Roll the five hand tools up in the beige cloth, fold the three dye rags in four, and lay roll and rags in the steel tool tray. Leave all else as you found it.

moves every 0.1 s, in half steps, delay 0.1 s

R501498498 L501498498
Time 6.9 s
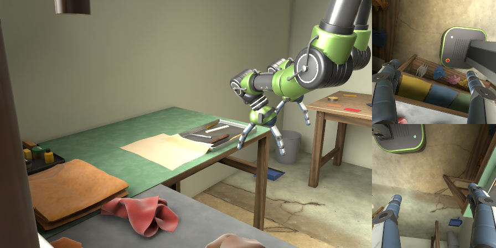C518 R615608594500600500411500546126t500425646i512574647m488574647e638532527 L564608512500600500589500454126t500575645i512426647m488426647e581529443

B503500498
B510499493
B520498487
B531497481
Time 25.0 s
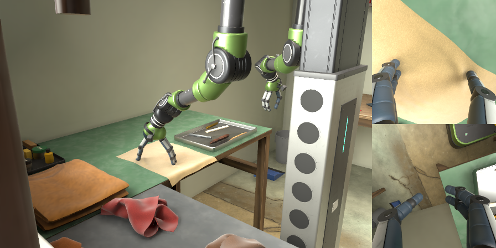C518 R609609656500600501417501445043t500469645i512530647m488530647e607532563 L468632545500600500403500523126t500575646i512426646m488426647e529532481

L512462511500506500500t500492500i500508500m500508500
L525440527500512500500t500489500i500512500m500512500
L543426544500518500500t500490499i500511499m500511499
L555422557500524500500t500490499i500511499m500510499
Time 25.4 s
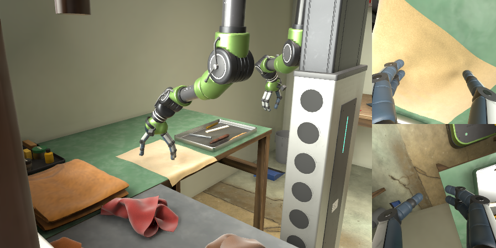C518 R609609656500600501417501445043t500469645i512530647m488530647e607532563 L470625547500600500404500527112t500565646i512436647m488436647e531532479

L556430560500524500500t500490500i500512500m500511500
L546446549501520498500t500489500i500512500m500512500
L532464534501514498500t500488500i500513500m500513500
Lt500489500i500512500m500512500
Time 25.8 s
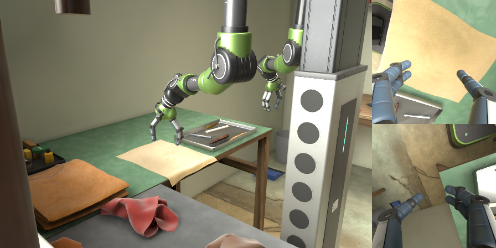C518 R610609655500600501417501445043t500469645i512530647m488530647e607532563 L479615557499600500408500539087t500553646i512449646m488449647e532532477

L507492507t500489500i500512500m500512500
Lt500488500i500512500m500512500
Lt500488500i500512500m500512500
Lt500488500i500510500m500510500
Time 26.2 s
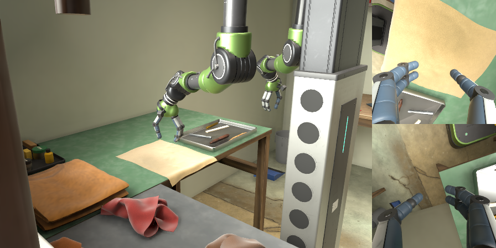C518 R609609656500600501417501445043t500469645i512530647m488530647e607532563 L480613558500600500409500541058t500539646i512464646m488463646e532532477

Lt500492498i500506499m500506499
Lt500497500i500502500m500502500
Lt500494499i500504500m500504500
L501498498t500487497i500510498m500510498
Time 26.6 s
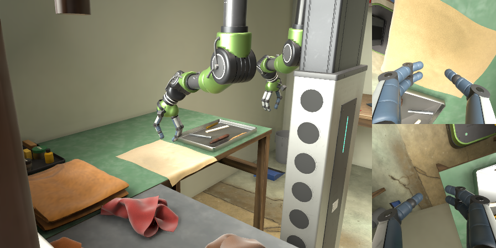C518 R609609656500600501417501445043t500469645i512530647m488530647e607532563 L480613558500600500409500541042t500530645i512471646m488471646e532532477

Re501506498 Lt500497500i500502500m500502500e501506498
Re499512497 Lt500504501i500498501m500498501e502512497
R501496498e501520496 Le503520495
Re501524496 Le503524492
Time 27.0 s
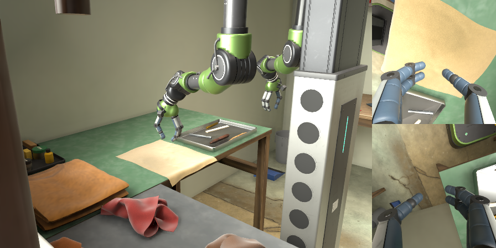C518 R609609656500600501417501445043t500469645i512530647m488530647e607532562 L480613558500600500409500541035t500526645i512474646m488474646e532532476

Re502530494 Lm500499500e503530492
Re502534494 Li500499500e503534492
Re502540494 L499498497e503538492
Re502544494 Le503542492
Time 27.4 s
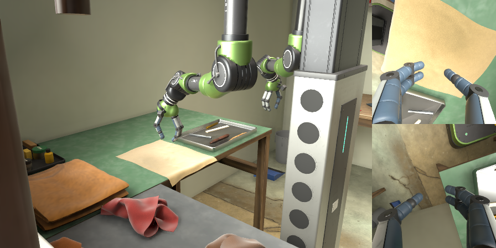C518 R610609656500600501417501445043t500469645i512530647m488530647e607537561 L480613558500600500409500541039t500529645i512472647m488472647e533537475

Re501548496 Le503548492
Re501552496 L501498498e503550492
Re499554497 Le503552495
Re501554498 Le502554497
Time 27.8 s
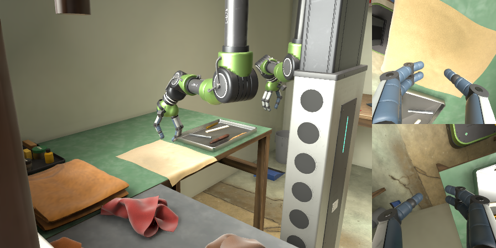C518 R610609656500600501417501445043t500469645i512530647m488530647e607545560 L480613558500600500409500541039t500529645i512472647m488472647e534544474

Re500554500 Le502554497
Re500554500 Le501554498
Re499554502 Le500554500
Re499554504 Le500554500
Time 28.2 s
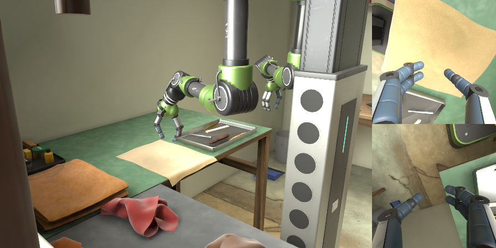C518 R610609656500600501417501445043t500469645i512530647m488530647e607553560 L480613558500600500409500541039t500529645i512472647m488472647e534553473

Re499554504 Le499554502
Re498554506 Le498554503
Re499554509 Le497554505
Re499554509 Le498554506
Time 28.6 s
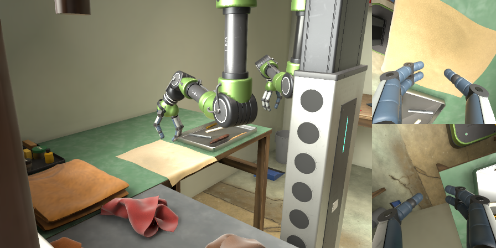C518 R610609656500600501417501445043t500469645i512530647m488530647e607562560 L480613558500600500409500541039t500529645i512472647m488472647e534562473

Re498554511 Le497554508
R499500497e499554512 Le497554508
Re498550513 Le496552509
Re499544512 Le496544509
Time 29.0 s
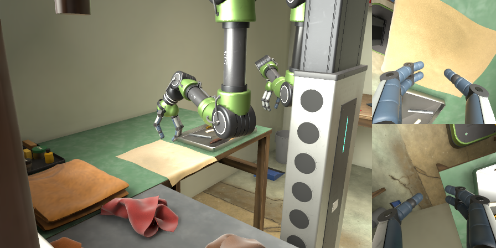C518 R609609656500600501417501445043t500469645i512530647m488530647e607571562 L480613558500600500409500541039t500529645i512472647m488472647e533571474

R501500498e498534511 L501500498e497536508
Re499526509 L501502498e498528506
Le497522505
hold
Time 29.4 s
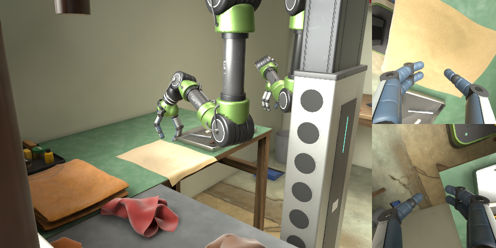C518 R609609655500600501417501445043t500469645i512530647m488530647e607578563 L480613558500600500409500540039t500529645i512472647m488472647e533578475

hold
hold
L501500498500502500500
L509500508
L519500522500506500500
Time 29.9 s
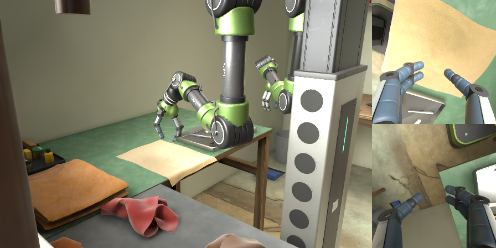C518 R610609656500600501417501445043t500469645i512530647m488530647e607579564 L480613558500600500409500541039t500529645i512472647m488472647e533579476

L536500547500508500500
L552500570500514500500
L565500589500516500500
L571498598500518500500
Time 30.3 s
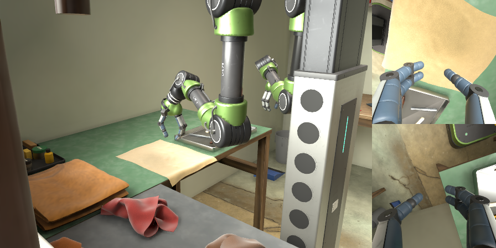C518 R609609655500600501417501445043t500469645i512530647m488530647e607579564 L485613565500600500411500545039t500529645i512472647m488472647e531579479

L575498603501518498500
L577498604501518498500
L577498604501518498500
L577498604501520498500
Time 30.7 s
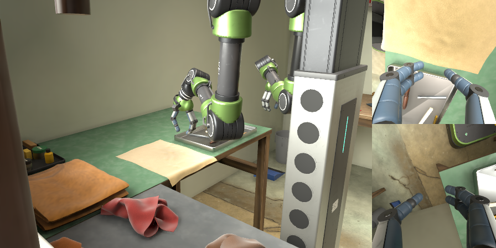C518 R609609656500600501417501445043t500469645i512530647m488530647e607579564 L497613582500600499416500554039t500529645i512472647m488472647e529579490

L575498603501520498500
L576496601503520499500
L576496601503518499500
L577498604503518499500
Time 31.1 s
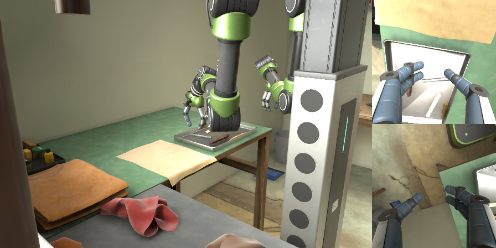C518 R610609656500600501417501445043t500469645i512530647m488530647e607579564 L510613599500600499422500563039t500529645i512472647m488472647e529576504

L575504603501518498500
L574510604500518500500
L572518603500518500500
L570522604503516499500
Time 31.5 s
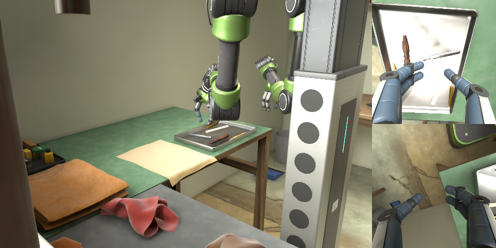C518 R610609656500600501417501445043t500469645i512530647m488530647e607579564 L522614616500600499429500570039t500529645i512472647m488472647e532570519

L566524599503516499500
L561524591503514499500
L549518573503512499500
L535512551
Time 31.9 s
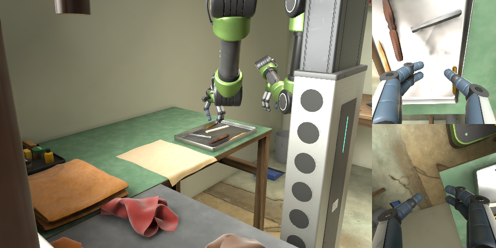C518 R610609656500600501417501445043t500469645i512530647m488530647e607579564 L534618633500600499436500577039t500529645i512472647m488472647e537561534

L520506528
L508502510501502498500
hold
hold
